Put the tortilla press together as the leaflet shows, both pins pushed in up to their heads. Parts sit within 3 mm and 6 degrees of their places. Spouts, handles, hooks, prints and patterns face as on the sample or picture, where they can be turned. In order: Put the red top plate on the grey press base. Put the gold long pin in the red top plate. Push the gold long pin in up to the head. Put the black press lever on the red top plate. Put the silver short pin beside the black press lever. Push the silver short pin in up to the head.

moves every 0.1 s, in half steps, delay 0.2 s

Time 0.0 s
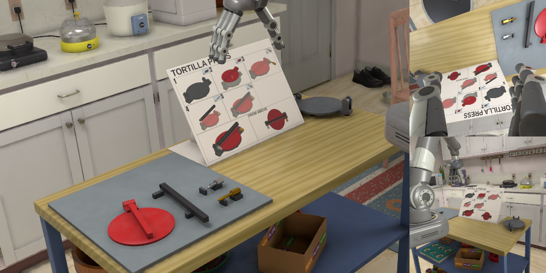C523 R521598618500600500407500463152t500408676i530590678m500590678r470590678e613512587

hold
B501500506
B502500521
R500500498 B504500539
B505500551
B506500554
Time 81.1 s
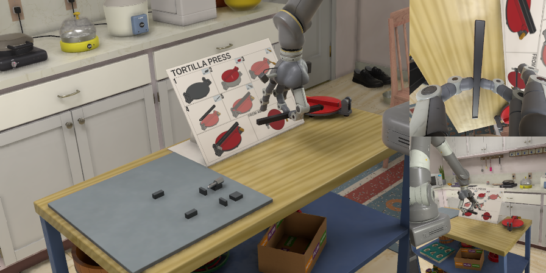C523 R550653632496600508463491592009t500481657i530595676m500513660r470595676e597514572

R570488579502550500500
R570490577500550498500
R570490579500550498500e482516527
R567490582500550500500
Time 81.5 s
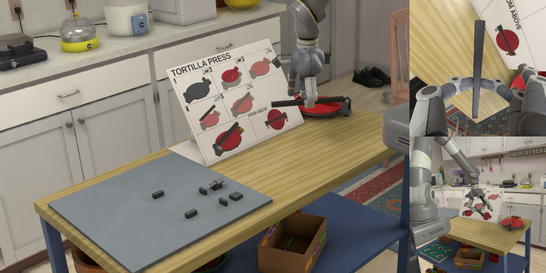C523 R566651650500600509501491600009t500481657i530595676m500513660r470595676e597515578

R565492584500550500500
R560496589500550500500
R549502595500550500500
R535508600502540500500
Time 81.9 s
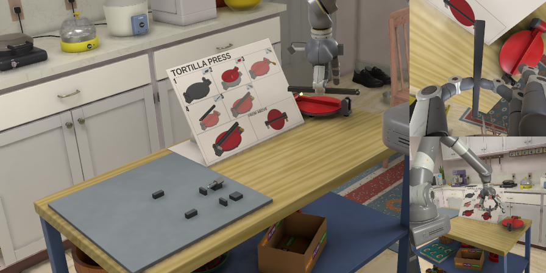C523 R580650668503600507539492592009t500481657i530595676m500513660r470595676e593519586

R519514600502524500500
R503520599502510500500
R488526597
R482532584502500500500
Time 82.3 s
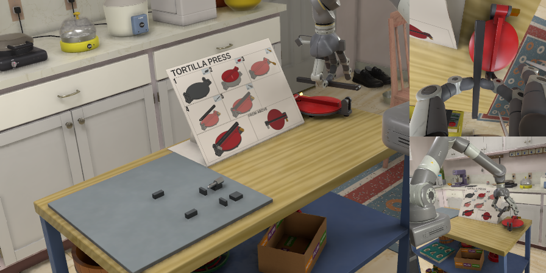C523 R587653690505600506561493579009t500481657i530595676m500513660r470595676e587529601

R483534566
R487534543
R493530519
R497520505
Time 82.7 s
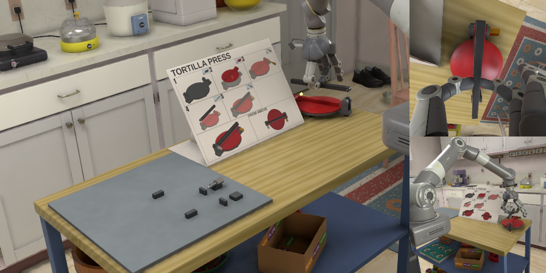C523 R584660707506600505562492578009t500481657i530595676m500513660r470595676e583543616

hold
hold
hold
hold
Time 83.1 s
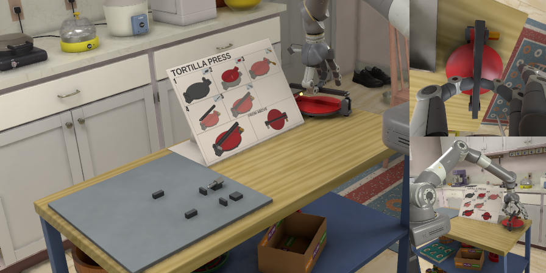C523 R583664709505600506561492578009t500481657i530595676m500513660r470595676e583547619

R500508500
R500516502
R500520502
R500520500
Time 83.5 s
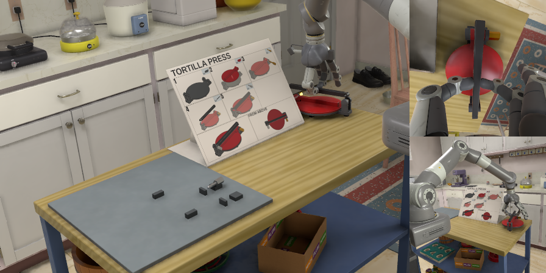C523 R583666709505600506561492578009t500481657i530595676m500513660r470595676e583547619

R502518500
R500516500
hold
R500500498
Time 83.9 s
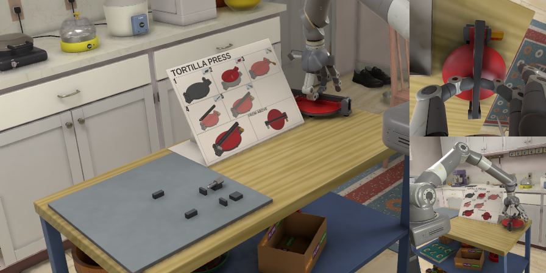C523 R583670709505600506561492578009t500481657i530595676m500513660r470595676e582549620

R500500498
hold
R500502500498500498500t500505497m500491496
Rt500502499m500497499
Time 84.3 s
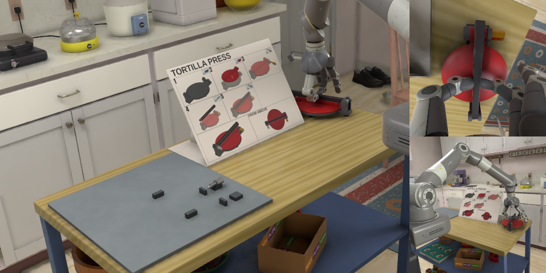C523 R583671709505600507561492578009t500481657i530595676m500513660r470595676e582550621

R500500500500500500500t500499500m500501500
Rt500498500m500502500
Rt500497500m500503500
Rt500496500m500504500
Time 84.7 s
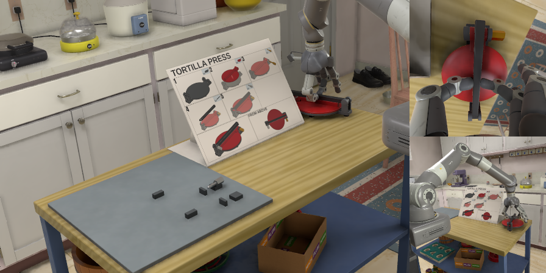C523 R583671709506600506561492579012t500480658i530595676m500515660r470595676e582550621

Rt500492500i500514493m500510500r500515492
Rt500495500i500520489m500508500r500520489
Ri500522486r500523486
Ri500516489r500515489
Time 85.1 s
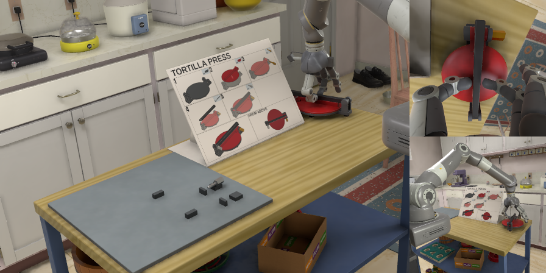C523 R583671709506600506561492579024t500474657i530602673m500521660r470602673e582550621

Ri500511491r500510492
Rt500500501r500506495
Ri500503497
Ri500502498r500501499
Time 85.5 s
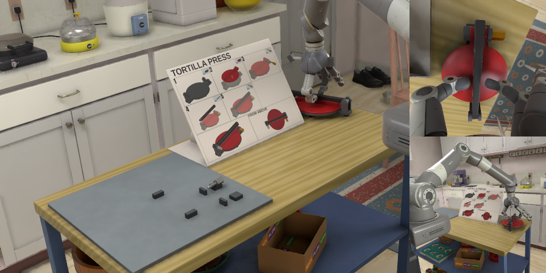C523 R583671709506600506561492579029t500472657i530622659m500525660r470622659e582550621

hold
R500498500
R500488500r500502498
R502474498
R500458486e498476476
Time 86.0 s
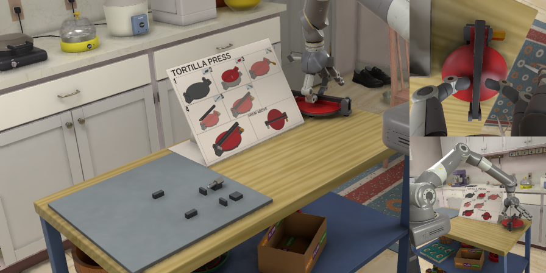C523 R583671709506600506561492579029t500473658i530624657m500525660r470623659e582550621

R499450468
R496456440
R494470416
R486482405
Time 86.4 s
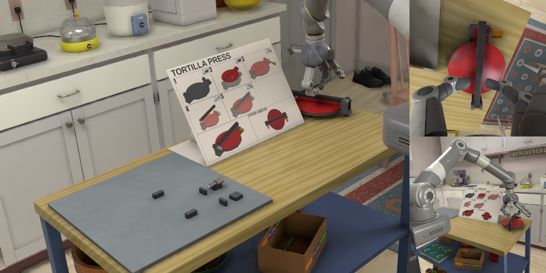C523 R583663706505600506561492579029t500473658i530624657m500525660r470623659e582544616

R475490401
R465496402
R457496404
R452496409
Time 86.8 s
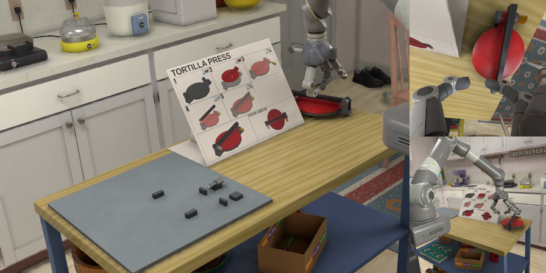C523 R580658686505600507561492578029t500473658i530624657m500525660r470623659e582533600

R448498409
R443500412498498498500
R441500415498494500500
R441498415500480500500
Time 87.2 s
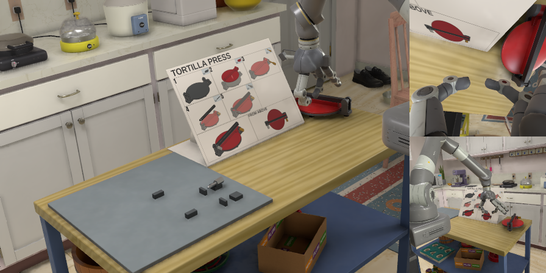C523 R570657665505600507561491578029t500473658i530624657m500525660r470623659e581526585

R443498414500464500500e507484446
R441498415500454500500e512484451
R441500415500452500500
R439498415500450500500
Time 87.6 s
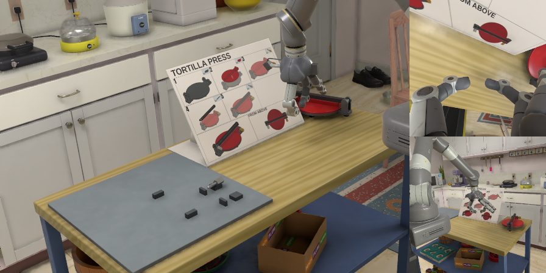C523 R556657646504600508549491587029t500473658i530624657m500525660r470623659e582523572

R439500417500450500500
R437502417500450500500
R436502420500452500500
R434502422500452500500
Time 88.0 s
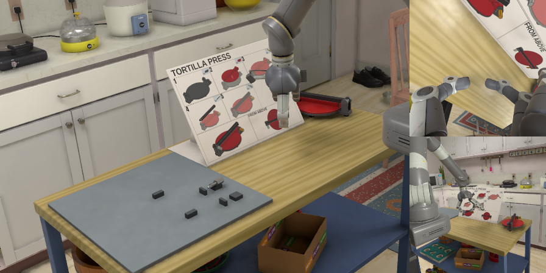C523 R543657627502600510513490599029t500473658i530624657m500525660r470623659e586520564

R432504422500450502500
R430508425500450502500
R427508427500452502500
R425510429500452502500
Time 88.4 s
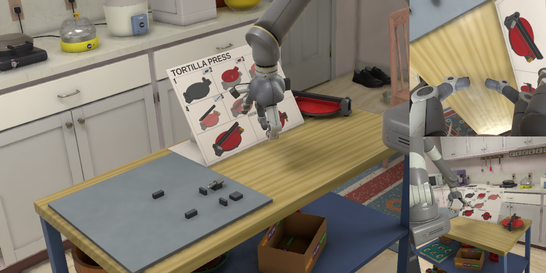C523 R528658610498599510475489596029t500473658i530624657m500525660r470623659e586520558

R424512432500452502500
R424514434500456502500e471524485
R426516435498462502500e467528483
R433516442498476502500e467530483
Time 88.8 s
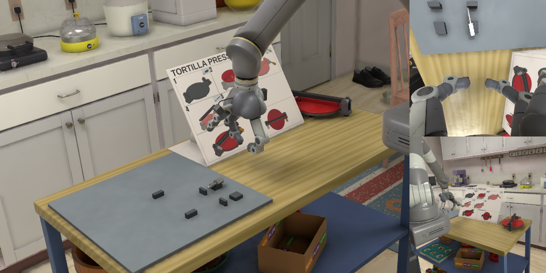C523 R512660594493599510441488580029t500473658i530624657m500525660r470623659e581524555

R444518455e471530483
R464520470e476524488
R481518485e485516494
R493512495e494508499
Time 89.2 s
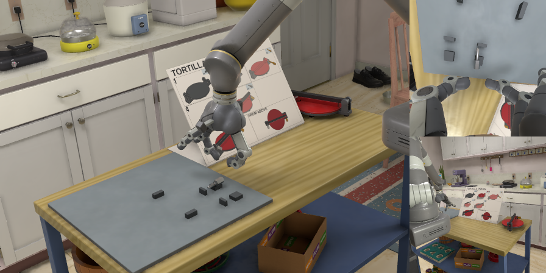C523 R497664581491599508427488568029t500473658i530624657m500525660r470623659e574530551

Re498502500
hold
hold
hold
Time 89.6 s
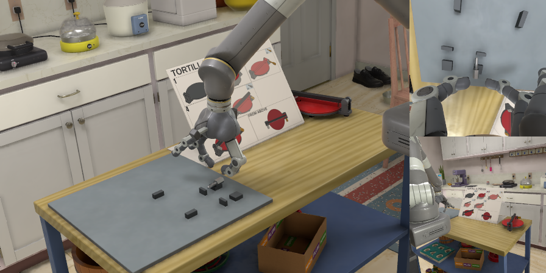C523 R494666579491599508428488568029t500473658i530624657m500525660r470623659e571533550

hold
R502510500
R502522502
R500534502
R500536500
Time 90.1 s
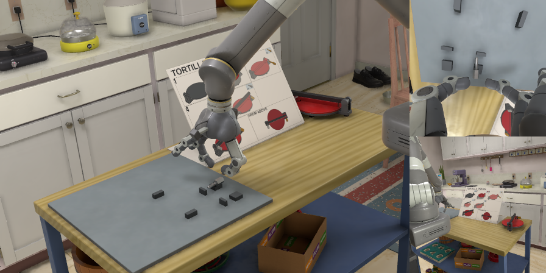C523 R494667579491599508428488568029t500473658i530624657m500525660r470623659e571533550

R502532500
R500524502
R500512502
hold
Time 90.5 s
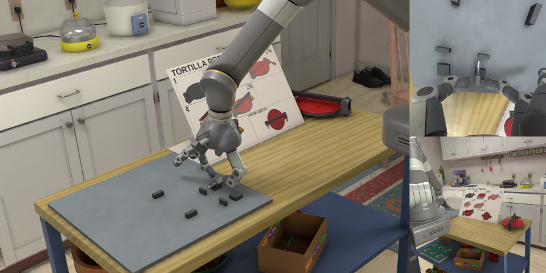C523 R495675579491599508428488568029t500473658i530624657m500525660r470623659e567537551

hold
hold
Rt500505500m500496500r500502498
Rm500495500
Rt500505500m500495500
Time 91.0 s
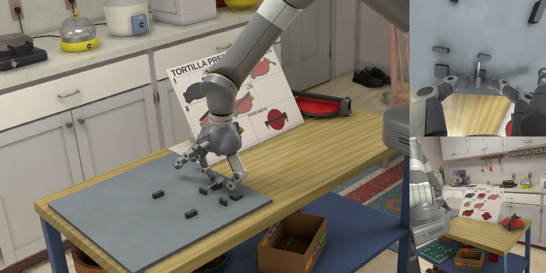C523 R494676579491599508428488568029t500473658i530624657m500525660r470623659e567537551

Rt500504500m500495500
Rm500495500
Rt500503499m500495500
Rt500504499m500495500
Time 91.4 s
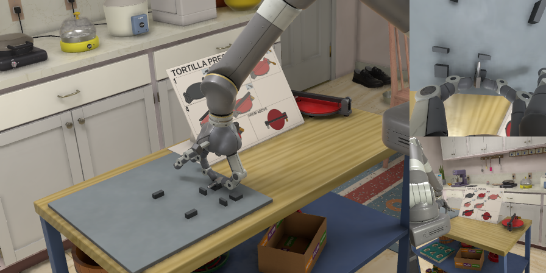C523 R494676579491599508428488568018t500478658i530624657m500519660r470622660e567537551

Rt500504500m500495500
Rt500499500m500499500
Rt500501498i500498502m500495497r500501499
R500498500i500496504r500499501
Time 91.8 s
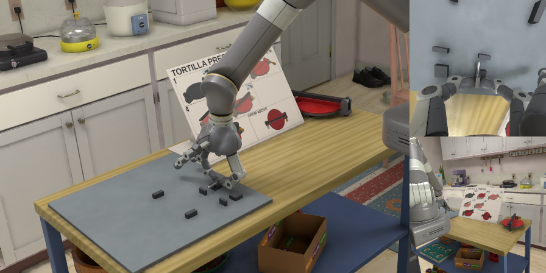C523 R494676579491599508428488568010t500481658i530624657m500515661r470622660e567537551

R502488502t500504498i500495505m500494497r500498501
R507474505i500493506m500496499r500498501
R521466519i500495504r500498501
R540462534t500504499m500495498r500493505
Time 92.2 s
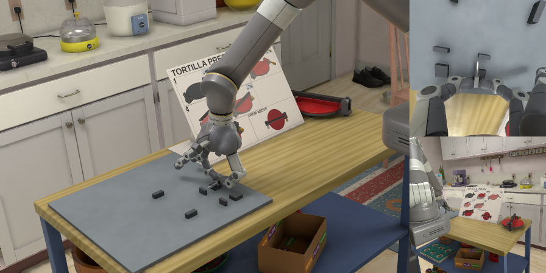C523 R495675579491599508428488568008t500481657i530622660m500512659r470620661e567537551

R559464551i500496503m500493497r500493505
R573468563t500505498i500495503m500492496r500492505
R578476568t500506498i500494504m500491496r500493505
R579480570t500507497i500494504m500491495r500494504
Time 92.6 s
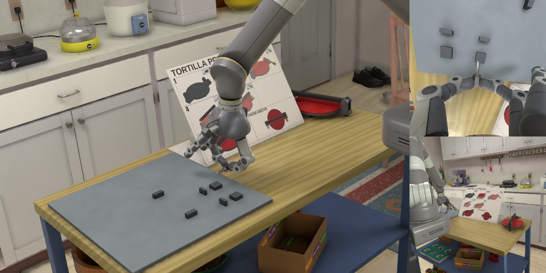C523 R503668586490599508428488568008t500482658i530616664m500513660r470614665e574529555

R579482570i500493505m500490495r500494504
R579484572t500508496i500493504m500488494r500493504
R577488574m500487493r500493504
R575490574i500496502r500494503
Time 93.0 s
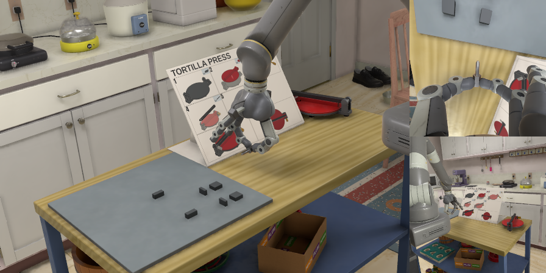C523 R520663601490599508428488568007t500482658i530608669m500513660r470606670e585521564

R573490575t500509495i500494503m500486492r500494503
R572490575502500500500
R572492577507498505500i500494503r500496502
R572494575512494510500
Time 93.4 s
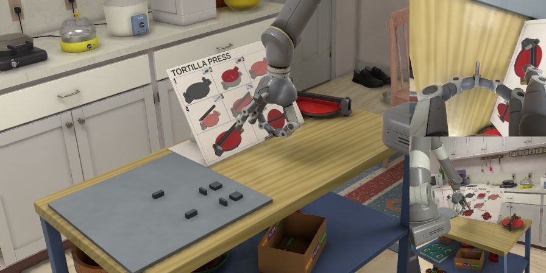C523 R537660618490599508428488568007t500482658i530602673m500512661r470599674e593516573

R559496561514494512500e542486523
R545498549513496514500e536490518
R537500540513494514500e536490520
R537500538512496510500e537492526
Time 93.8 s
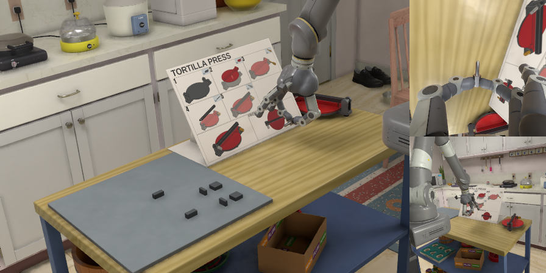C523 R552659634483598514427478564007t500482658i530596676m500512661r470595676e603513580

R530498531508498509500i500498500e532494523
R522498525505498505500
R519498519505498503500
R519498519505498505500
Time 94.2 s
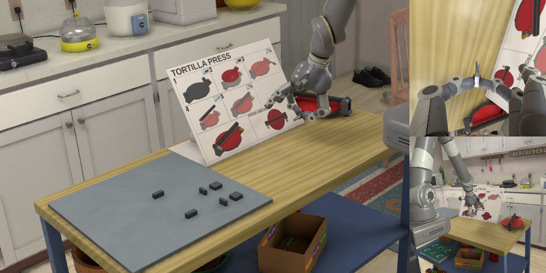C523 R559659642474594521427467560007t500482658i530595676m500512661r470595676e611511585

R520500521503498506500
R520500521503498506500e531500527
R520498523505498505500e535500527
R537496540
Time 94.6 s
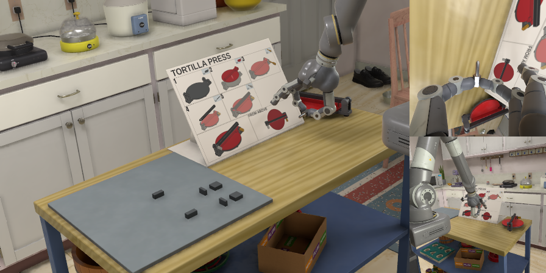C523 R563658647471593524428462558007t500482658i530594676m500512661r470595676e617511590

R558494567
R566496580
R570496579
R570496579
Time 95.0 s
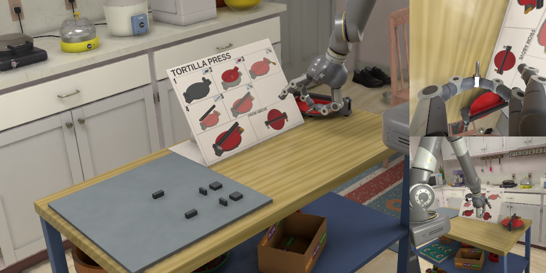C523 R572658656468591526428459556007t500482658i530594676m500512661r470595676e624511596

R571496581
R571498581
R571498581
R570500579
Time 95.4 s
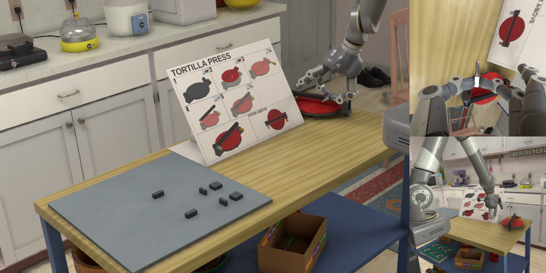C523 R587657674468591525428460556007t500482658i530594676m500512661r470595676e630513603

R570506577
R568514576
R563524573
R550536558e519538552
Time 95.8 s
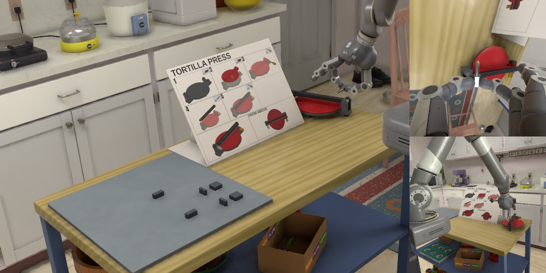C523 R603657692468592525428460556007t500482658i530594676m500512661r470595676e635518613

R533544539e516536546
R513540516e514526532
R500532500e509516519
R497518494e506508509
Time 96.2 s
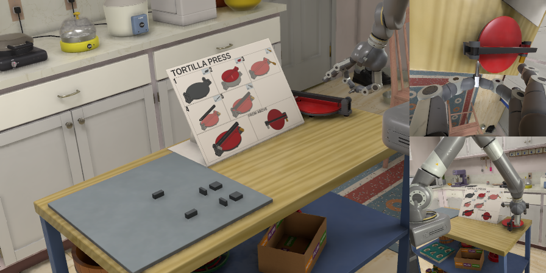C523 R614665705468592525428460556007t500482658i530594676m500512661r470595676e639526624

Re502502502
hold
hold
R493500497500498502500
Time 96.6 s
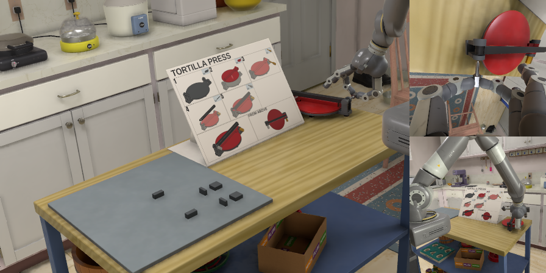C523 R614670705468591525428460556007t500482658i530594676m500512661r470595676e641528627

R491500495
R493500493
R492498491
R492498489498500500500
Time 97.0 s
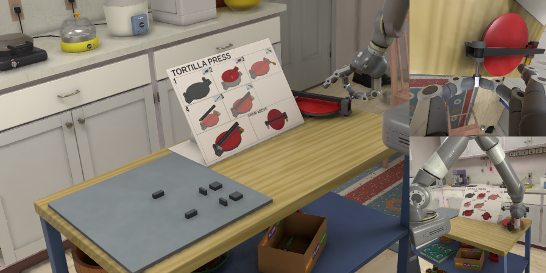C523 R613670704467591525428459556007t500482658i530594676m500512661r470595676e641528627

R492500489
R490500488
R490500488
R490500490
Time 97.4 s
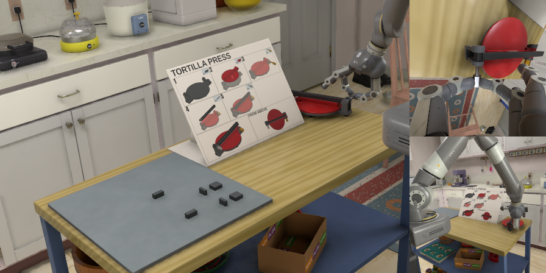C523 R612670703467591525428459556007t500482658i530594676m500512661r470595676e641528626

hold
hold
R495500497
Rt500506497m500489494
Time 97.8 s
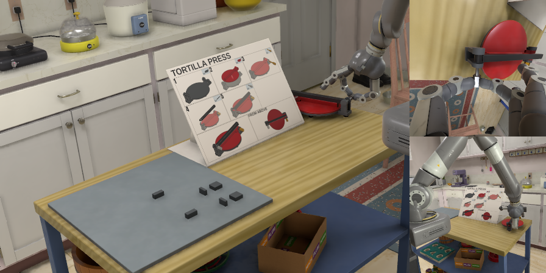C523 R611670701467591525428459556007t500482658i530594676m500512661r470595676e641527625

Rt500502499m500496498
Rt500499500m500501500
Rt500498500m500502500
Rt500496500m500504500
Rt500495500m500505500
Rt500491500i500513493m500511500r500514492
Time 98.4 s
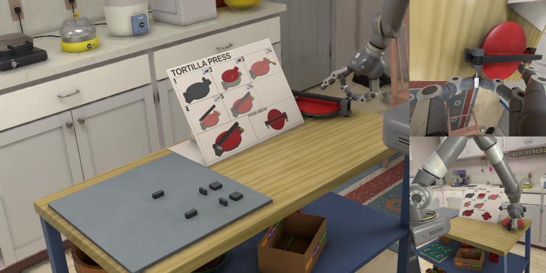C523 R610670701467591524428459556009t500481658i530594676m500513661r470595676e641527625

Rt500494499i500517491r500517491
Ri500522488r500517490
Ri500514491r500516489
Ri500512491r500513490
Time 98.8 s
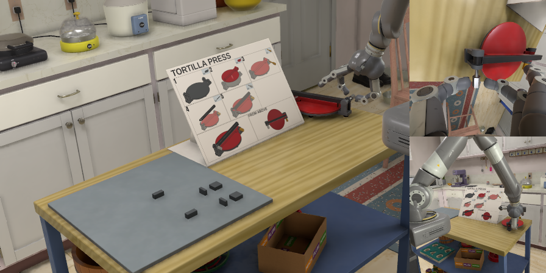C523 R610670701467591524428459556026t500474658i530607669m500523661r470609669e640527625

Ri500505496m500500499
Ri500508493r500505496
Ri500505496
Ri500503497
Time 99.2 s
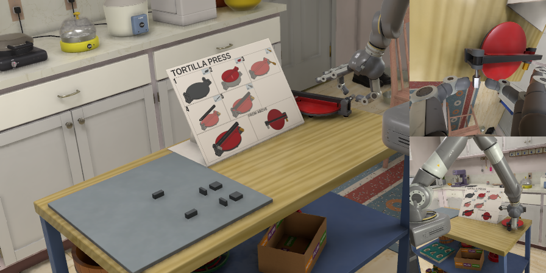C523 R610670701467591524428459556029t500473657i530620661m500525660r470623659e640527625

Rr500501499
Ri500502498
R500498500t500496500i500504496m500505500
R504488497t500489503m500513505
